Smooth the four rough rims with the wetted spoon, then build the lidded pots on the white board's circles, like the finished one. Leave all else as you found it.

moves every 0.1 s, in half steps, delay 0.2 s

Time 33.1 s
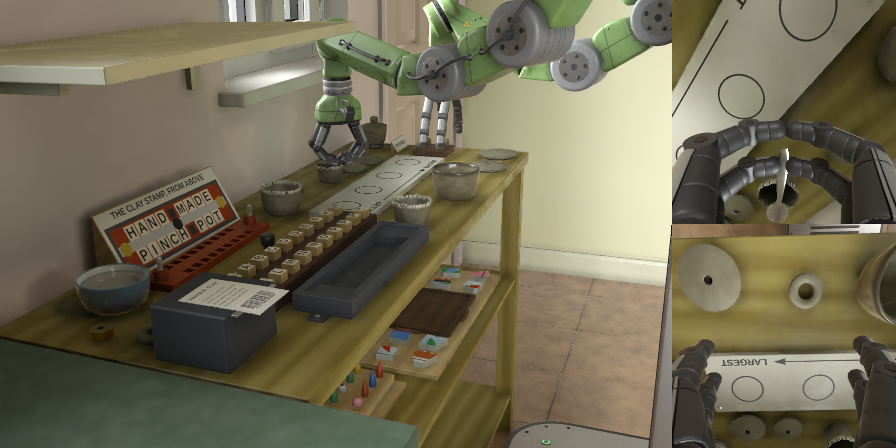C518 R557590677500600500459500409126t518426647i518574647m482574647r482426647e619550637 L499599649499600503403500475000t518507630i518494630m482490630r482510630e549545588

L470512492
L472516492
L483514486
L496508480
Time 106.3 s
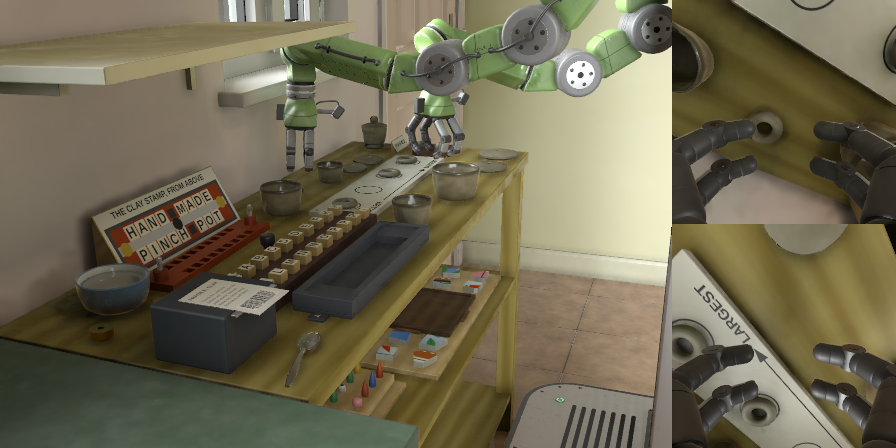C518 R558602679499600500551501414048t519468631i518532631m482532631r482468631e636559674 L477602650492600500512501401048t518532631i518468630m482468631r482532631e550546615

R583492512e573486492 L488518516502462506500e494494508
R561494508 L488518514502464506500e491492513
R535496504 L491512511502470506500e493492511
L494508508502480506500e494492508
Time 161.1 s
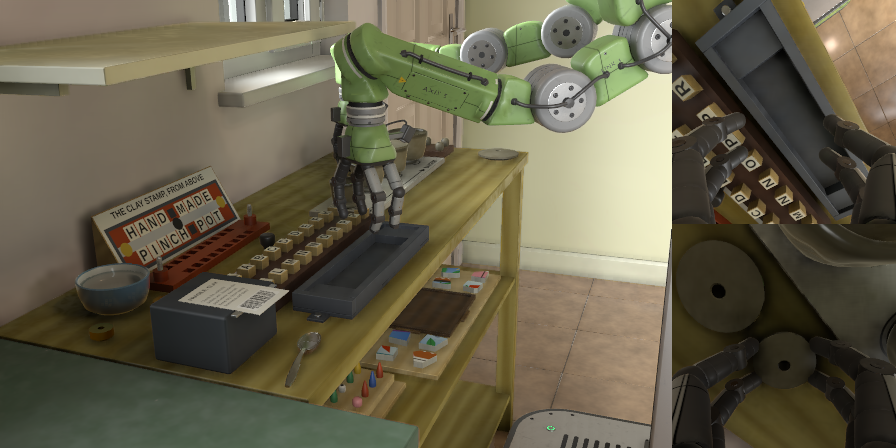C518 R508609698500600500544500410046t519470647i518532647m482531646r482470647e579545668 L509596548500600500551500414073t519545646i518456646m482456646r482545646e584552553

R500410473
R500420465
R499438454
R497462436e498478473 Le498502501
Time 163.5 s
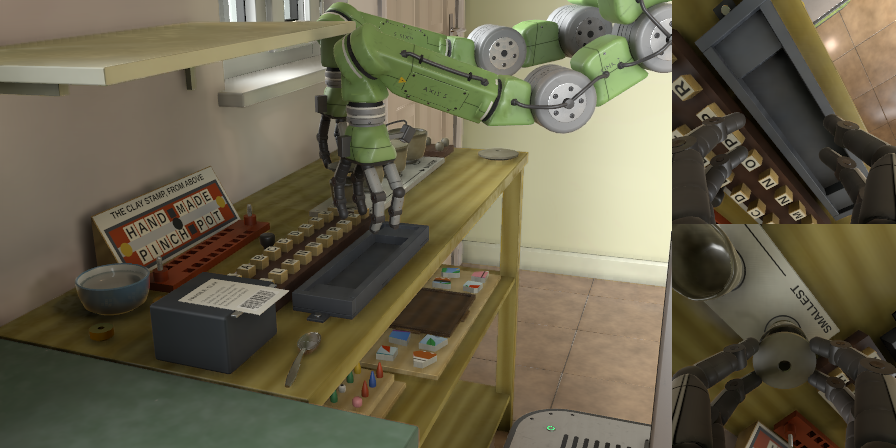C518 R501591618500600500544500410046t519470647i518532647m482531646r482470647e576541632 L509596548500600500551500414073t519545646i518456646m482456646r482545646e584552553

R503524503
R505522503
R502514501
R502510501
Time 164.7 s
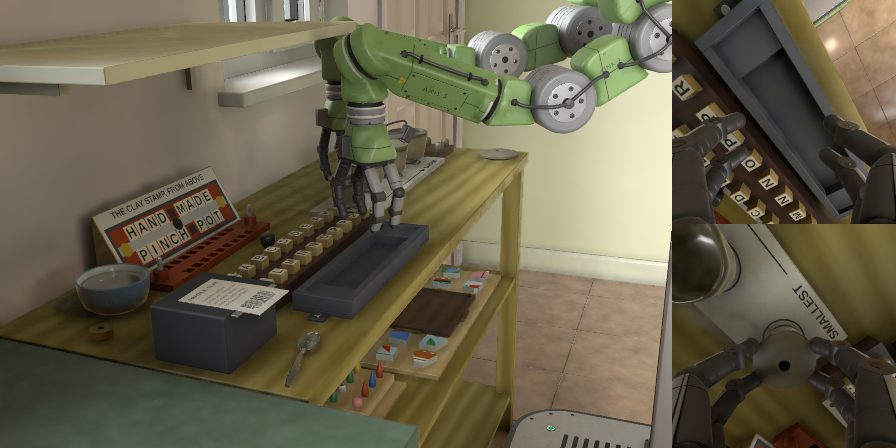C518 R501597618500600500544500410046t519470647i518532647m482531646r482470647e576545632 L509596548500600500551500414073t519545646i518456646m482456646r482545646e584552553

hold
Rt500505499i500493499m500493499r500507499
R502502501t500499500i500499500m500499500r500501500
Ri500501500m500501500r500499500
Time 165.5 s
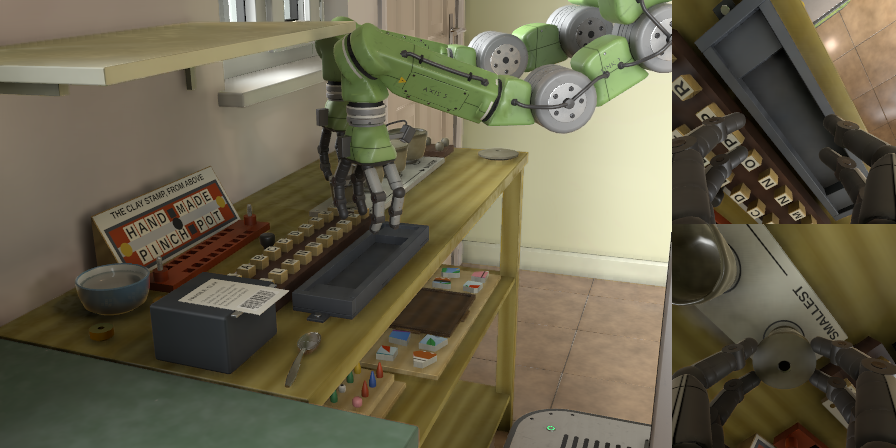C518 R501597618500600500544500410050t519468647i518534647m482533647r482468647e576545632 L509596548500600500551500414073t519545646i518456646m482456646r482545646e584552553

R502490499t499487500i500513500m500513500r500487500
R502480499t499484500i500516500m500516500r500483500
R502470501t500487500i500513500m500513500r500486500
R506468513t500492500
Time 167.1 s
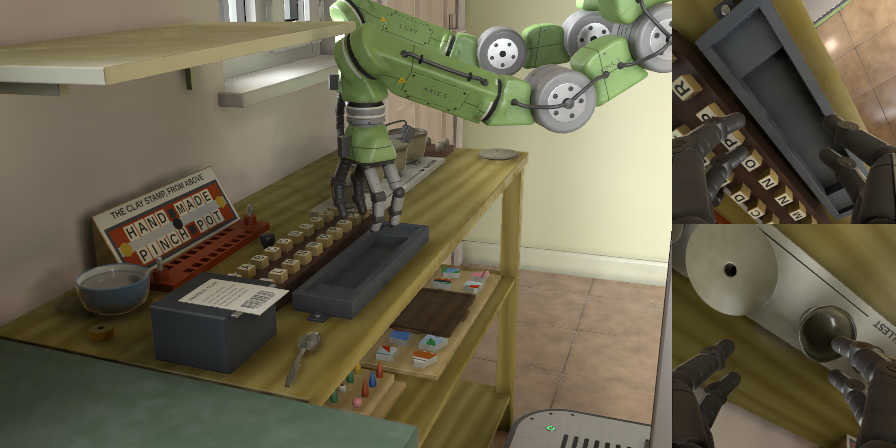C518 R509586664500600499517499401091t519446647i518553647m482553647r482447647e583543653 L509596548500600500551500414073t519545646i518456646m482456646r482545646e584552553

R518496607502520499500
R520504607502520499500
R520514605502518499500
R518530601500516500500
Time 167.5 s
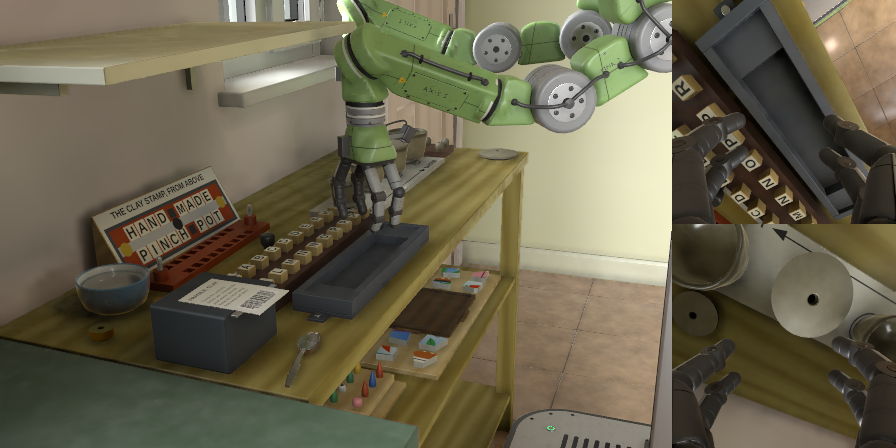C518 R512586686500600499503499400091t519446647i518553647m482553647r482447647e583542663 L509596548500600500551500414073t519545646i518456646m482456646r482545646e584552553

R517548591501516502500
R517562583502516501500
R514568573502514501500
R511556555502510501500
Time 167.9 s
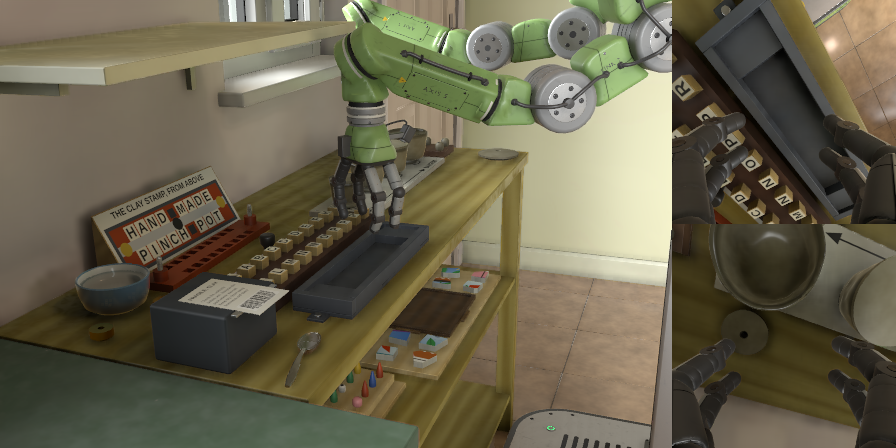C518 R516594707500600499491499400091t519446647i518553647m482553647r482447647e583544673 L509596548500600500551500414073t519545646i518456646m482456646r482545646e584552553

R507540538501506502500
R505520517
hold
hold
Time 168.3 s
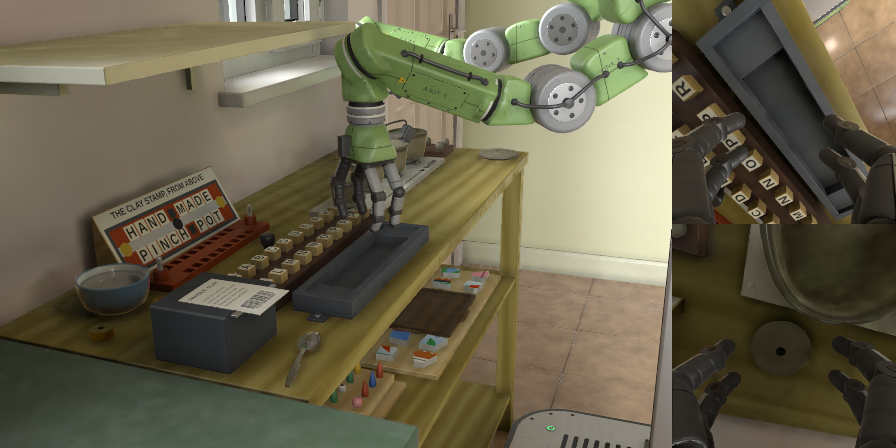C518 R518604718500600499485499401091t519446647i518553647m482553647r482447647e583546677 L509596548500600500551500414073t519545646i518456646m482456646r482545646e584552553

hold
hold
hold
hold
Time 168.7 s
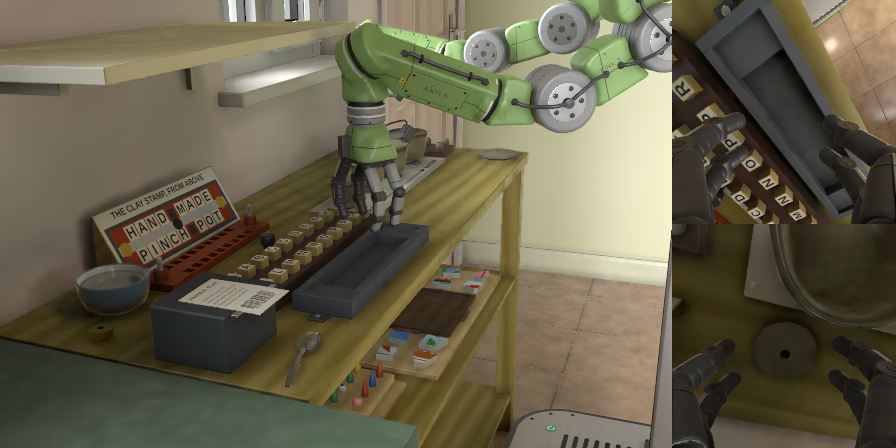C518 R518604718500600499485499401091t519446647i518553647m482553647r482447647e583546677 L509596548500600500551500414073t519545646i518456646m482456646r482545646e584552553

R501498498
hold
hold
hold
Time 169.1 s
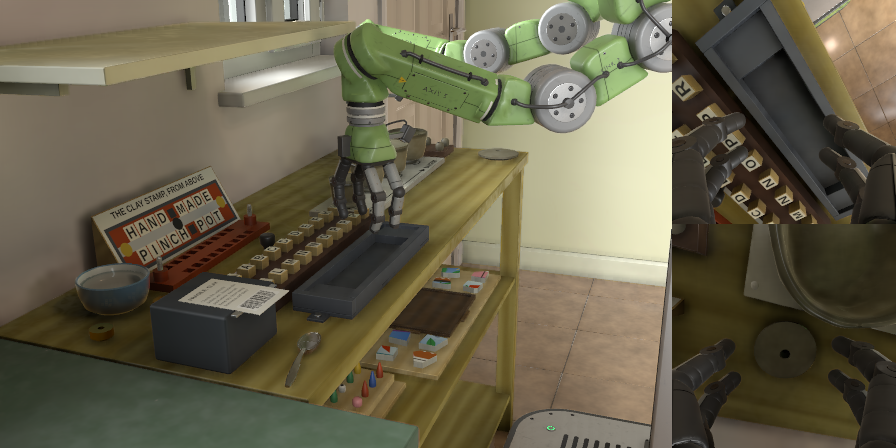C518 R518605718500600499485499401091t519446647i518553647m482553647r482447647e583546677 L509596548500600500551500414073t519545646i518456646m482456646r482545646e584552553

R499512498t500508500i500496500m500495500r500504500
R498524499
R499530498t500506500i500496500r500504500
R500526500t500501500i500495500m500495500r500504500
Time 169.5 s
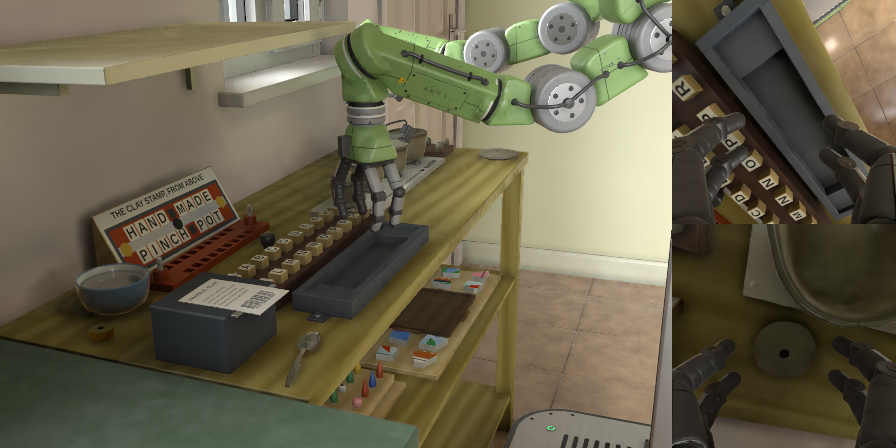C518 R517606717500600499485499401085t519450647i518552647m482551647r482448647e583547677 L509596548500600500551500414073t519545646i518456646m482456646r482545646e584552553

R501518498m500495500r500504500
R502510499i500495500m500495500r500504500
Rt500502500i500495500m500495500r500504500
Rt500503500i500495500m500495500r500505500
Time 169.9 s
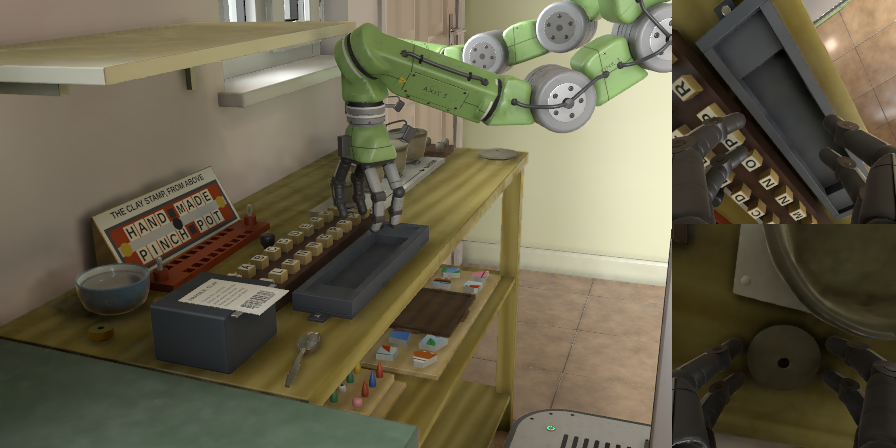C518 R517611717500600499485499401078t519453647i518547647m482545647r482453647e583548677 L509596548500600500551500414073t519545646i518456646m482456646r482545646e584552553

Rt500503500i500495500m500495500r500505500
Rt500503500i500495500m500495500r500505500
Rt500504500i500495500m500495500r500505500
Rt500505500i500495500m500500499r500505500
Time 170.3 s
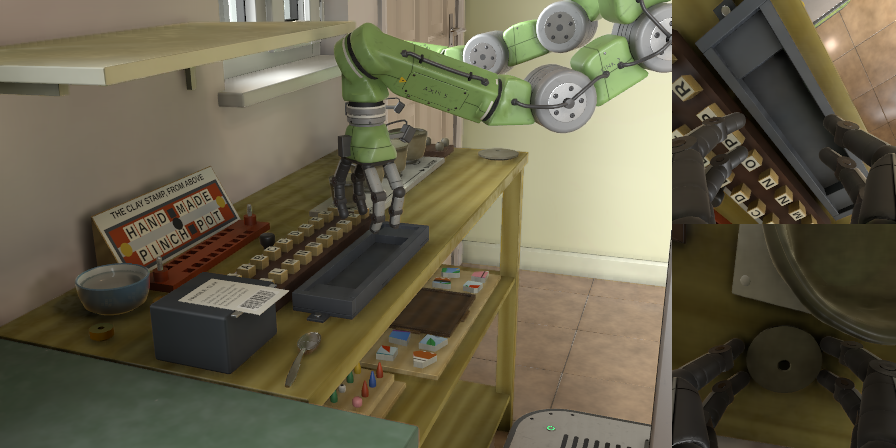C518 R517612718500600500485500401069t519456647i518541647m482540647r482457647e583548677 L509596548500600500551500414073t519545646i518456646m482456646r482545646e584552553

Rt500505500i500495500m500501500r500505500
Rt500500499i500499500m500499500r500501500
Rt500503499i500493499m500493499r500505499
Rt500507499i500488498m500487498r500511498
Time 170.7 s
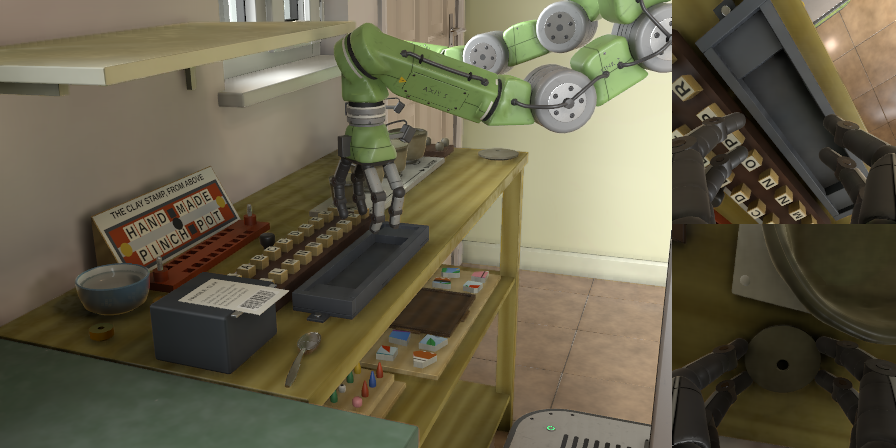C518 R517612718500600500485500401063t519460647i518538647m482539647r482460647e583548677 L509596548500600500551500414073t519545646i518456646m482456646r482545646e584552553

Rt500510499i500485497m500485498r500515498
R502496499t500510499m500487498
R502490499
R501478498
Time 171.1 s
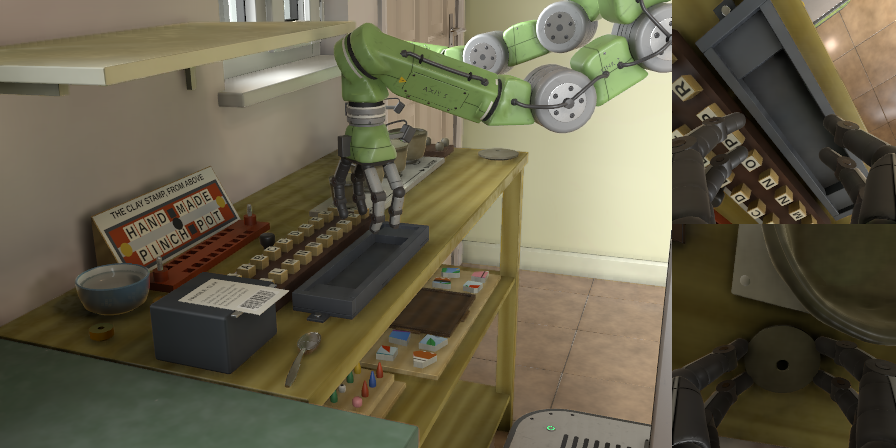C518 R517612718500600500485500401061t519460646i518536646m482536646r482461646e583548677 L509596548500600500551500414073t519545646i518456646m482456646r482545646e584552553

R501458491
R501436483
R499414471
R500404460
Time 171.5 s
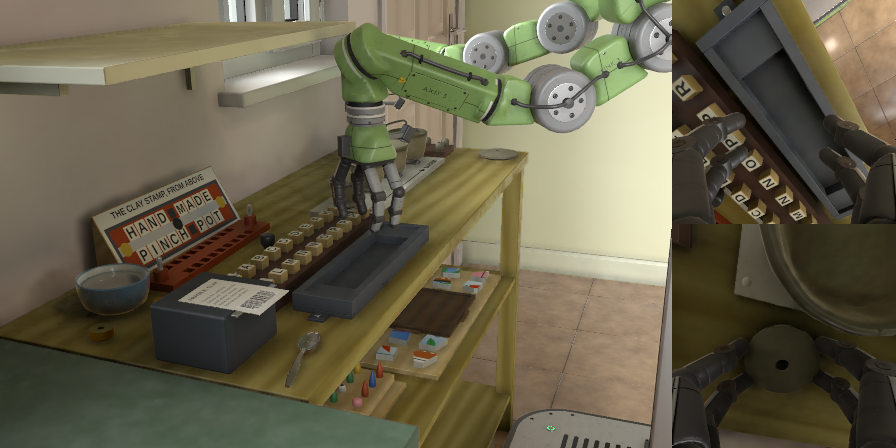C518 R517608717500600499485499401060t519460646i518536646m482536646r482461646e583547676 L509596548500600500551500414073t519545646i518456646m482456646r482545646e584552553

R500416452
R499436444
R497462428499500498500
R496480411
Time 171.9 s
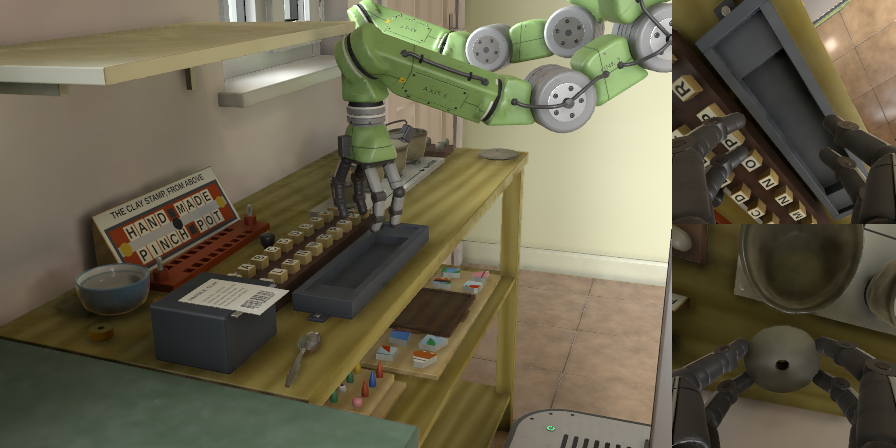C518 R517589708499600500485500401060t519460646i518536646m482536646r482461646e584543671 L509596548500600500551500414073t519545646i518456646m482456646r482545646e584552553

R497494396
R498496390
R497498388
R496496392
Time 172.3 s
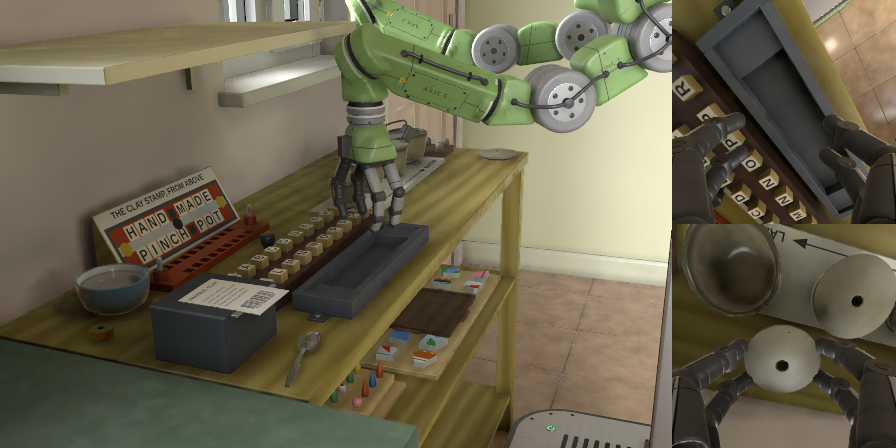C518 R516585692499600500485500401060t519460646i518536646m482536646r482461646e585544664 L509596548500600500551500414073t519545646i518456646m482456646r482545646e584552553

R498498413
R498498440
R501500470
hold
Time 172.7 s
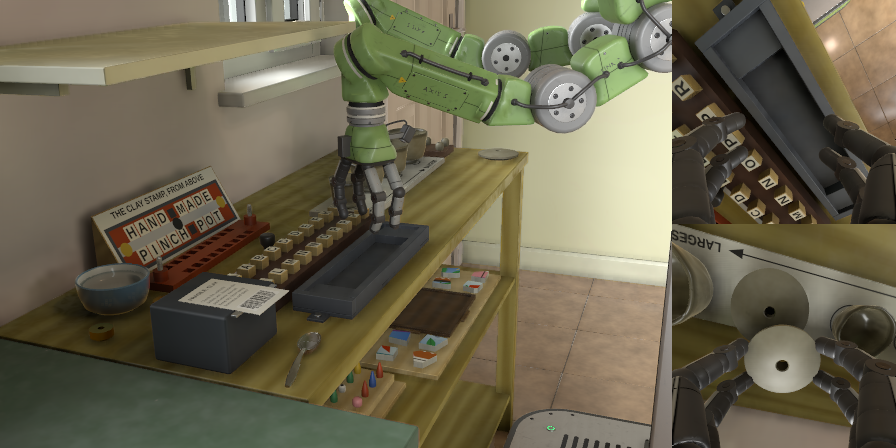C518 R515585669500600500485500401060t519460646i518536646m482536646r482461646e587547653 L509596548500600500551500414073t519545646i518456646m482456646r482545646e584552553

R502498501
hold
hold
hold
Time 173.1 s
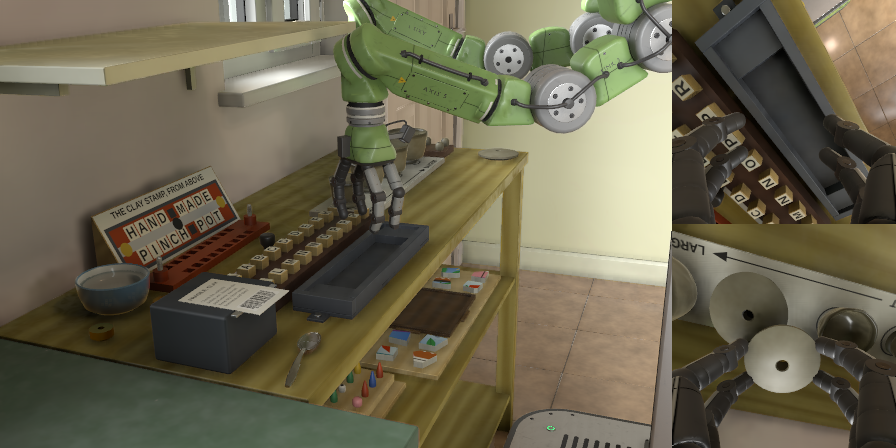C518 R514585667500600500485500401060t519460646i518536646m482536646r482461646e587547653 L509596548500600500551500414073t519545646i518456646m482456646r482545646e584552553

R502500479
R500502454
R498508425
R498512411
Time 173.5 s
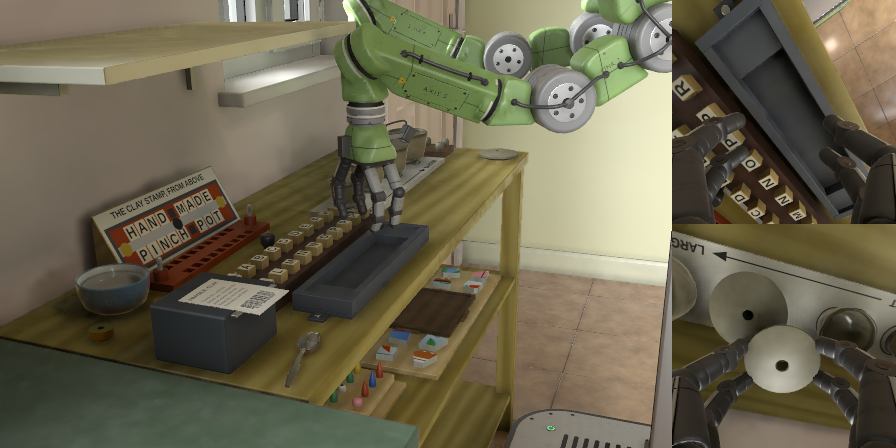C518 R514586664500600500485500401060t519460646i518536646m482536646r482461646e587547651 L509596548500600500551500414073t519545646i518456646m482456646r482545646e584552553

R499520421
R500524446
R502526472
R501526491
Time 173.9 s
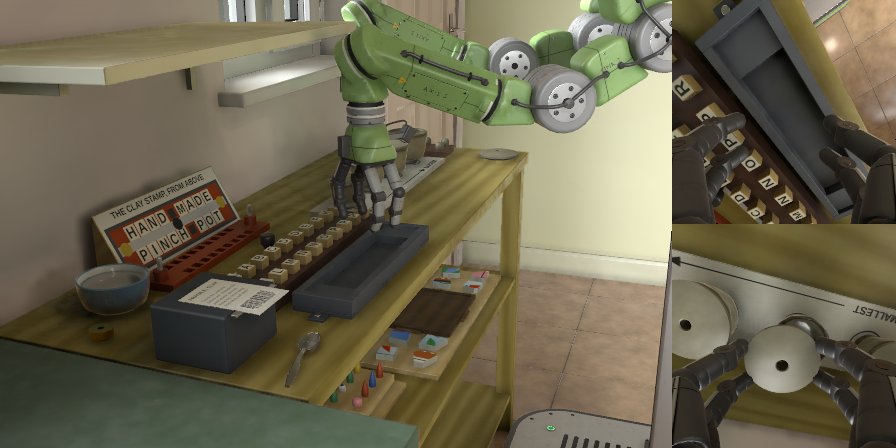C518 R514589648500600500485500401060t519460646i518536646m482536646r482461646e587551645 L509596548500600500551500414073t519545646i518456646m482456646r482545646e584552553

R502522499
R502516501
R502506501
hold
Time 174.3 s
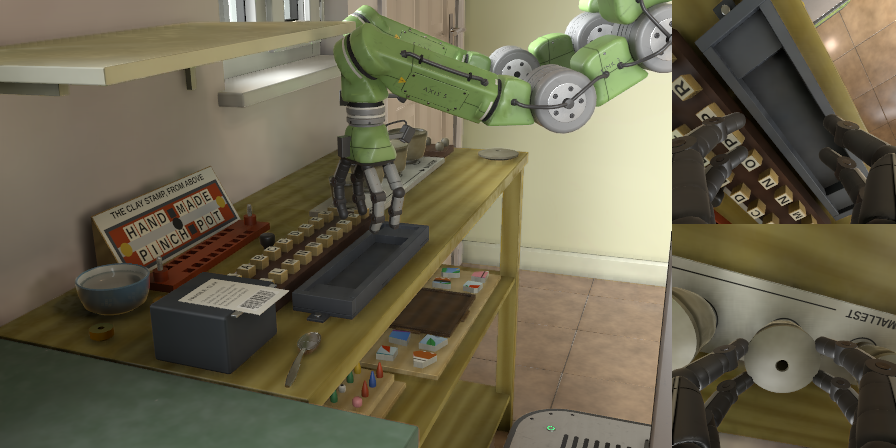C518 R513594646500600500485500401060t519460646i518536646m482536646r482461646e587553644 L509596548500600500551500414073t519545646i518456646m482456646r482545646e584552553

R504498499
hold
R502500501t500507499i500490499m500491499r500510499
R502500501t500502500i500497500m500497500r500504500
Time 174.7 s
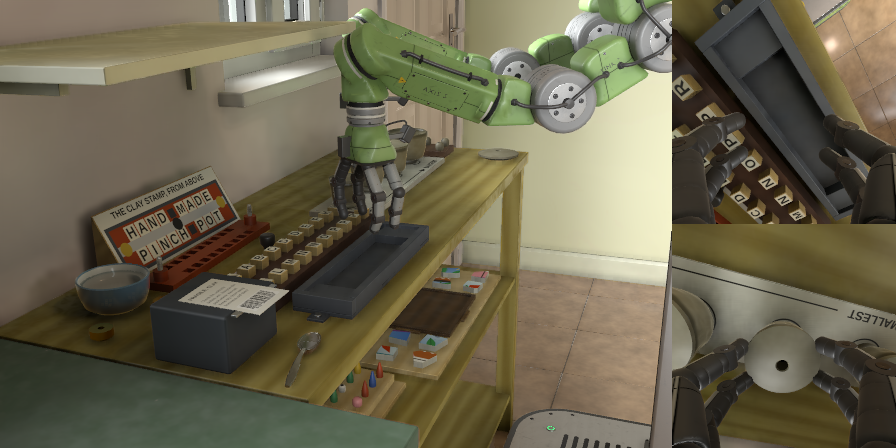C518 R513595645500600500485500401060t519460646i518536646m482536646r482461646e588554644 L509596548500600500551500414073t519545646i518456646m482456646r482545646e584552553

R502500501t500499500i500501500m500501500r500499500
Rt500499500i500501500m500501500r500499500
Rt500498500i500502500m500502500r500498500
Rt500498500i500502500m500502500r500498500
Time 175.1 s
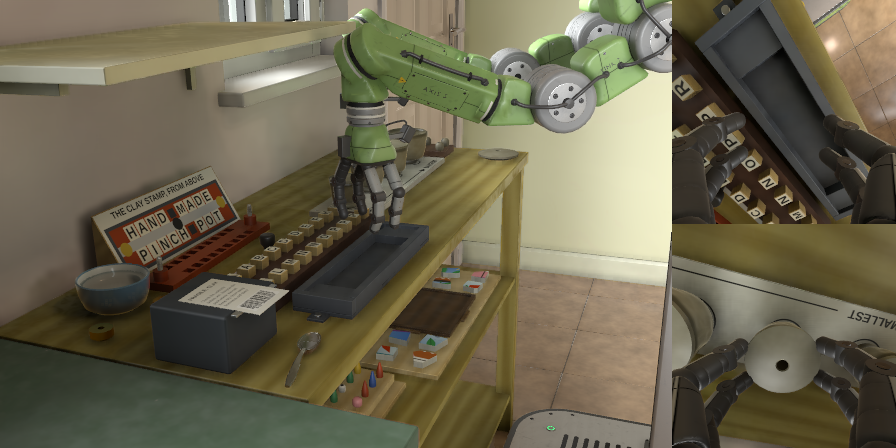C518 R513595646500600500485500401063t519459646i518538646m482538646r482460647e588554644 L509596548500600500551500414073t519545646i518456646m482456646r482545646e584552553

R502498499t500496500i500504500m500504500r500496500
R502494499t500498500i500505500m500505500
R502490499
R502482501r500499500
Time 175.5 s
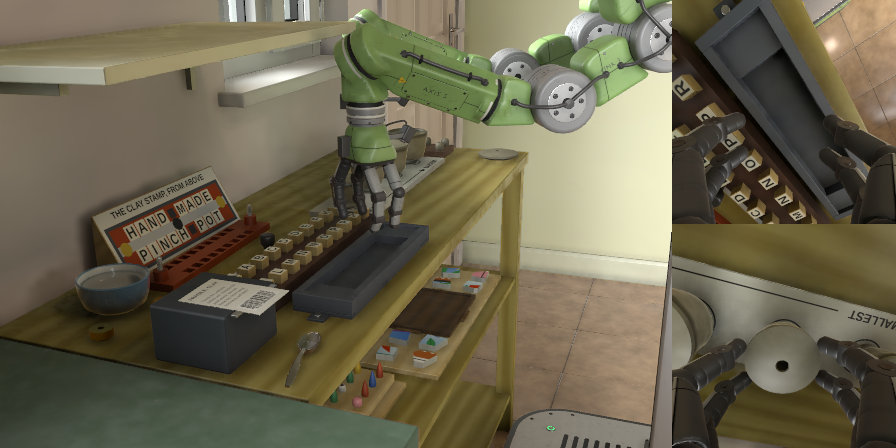C518 R513595646500600500485500401068t519456646i518540646m482540646r482458647e588554644 L509596548500600500551500414073t519545646i518456646m482456646r482545646e584552553

R502472501
R502466501
R502466501
R502472501
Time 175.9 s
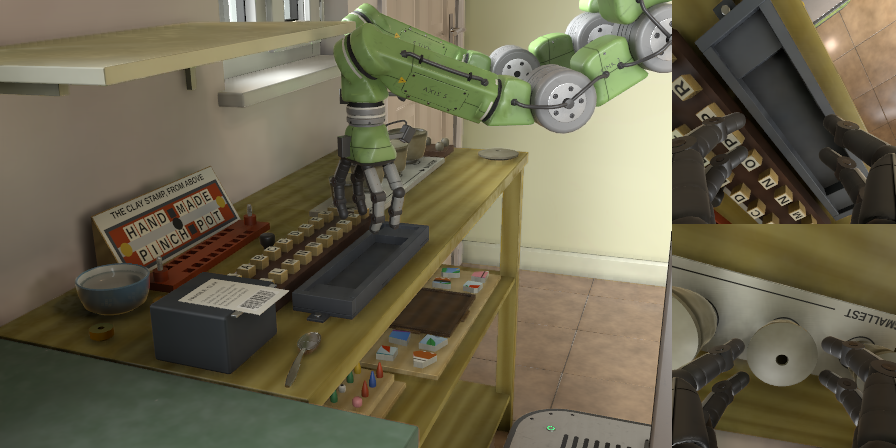C518 R513591645500600500485500401072t519455646i518544646m482543646r482456646e587551644 L509596548500600500551500414073t519545646i518456646m482456646r482545646e584552553

R502478501
R502488499
R502494499
hold
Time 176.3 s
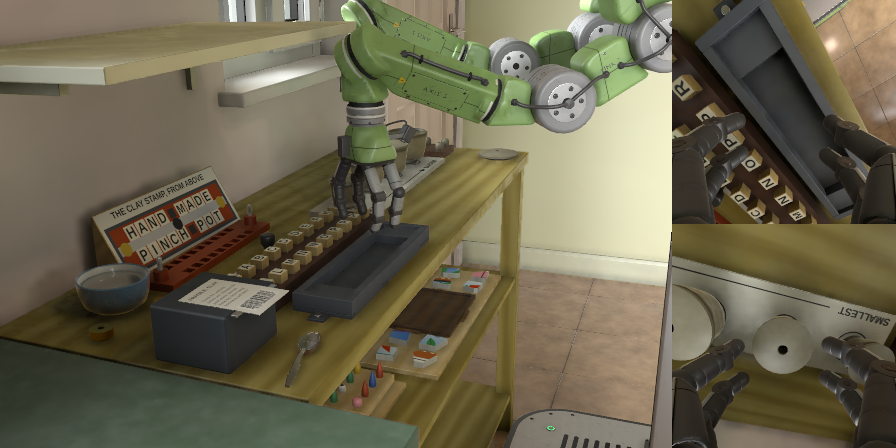C518 R513586646500600500485500401072t519455646i518544646m482544646r482456646e587548644 L509596548500600500551500414073t519545646i518456646m482456646r482545646e584552553

hold
hold
hold
R505498503
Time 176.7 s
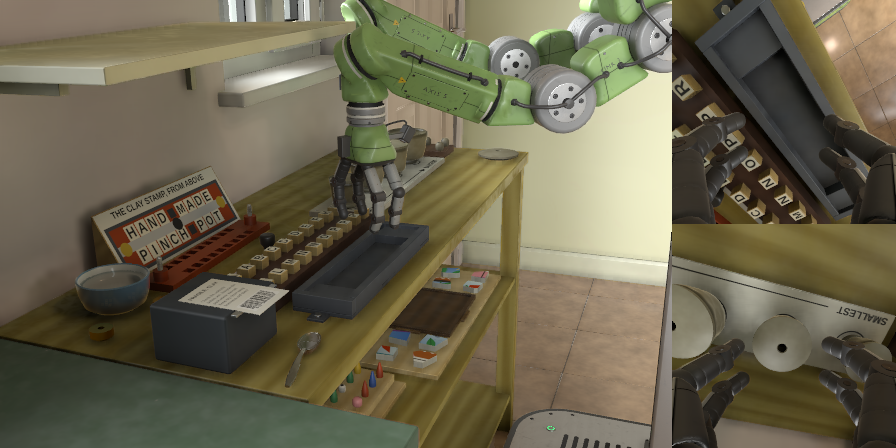C518 R513586645500600500485500401072t519455646i518544646m482544646r482456646e586548644 L509596548500600500551500414073t519545646i518456646m482456646r482545646e584552553

Re502484499
hold
hold
hold
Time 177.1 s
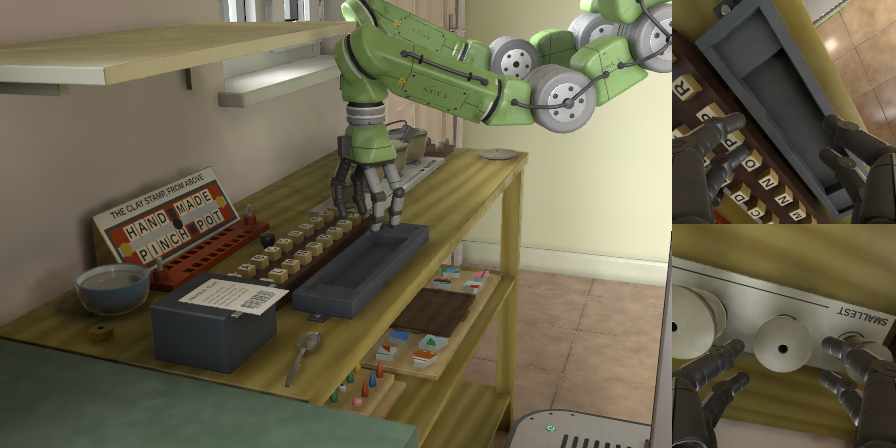C518 R514586646500600500485500401072t519455646i518544646m482544646r482456646e587548644 L509596548500600500551500414073t519545646i518456646m482456646r482545646e584552553

R519500513500502500500t500495500i500506500m500506500r500495500
R540500528500504500500t500489500i500511500m500512500r500489500
R564502545499504498500t500485500i500516500m500516500r500484500
R581500559501506498500t500484500i500518500m500518500r500482500
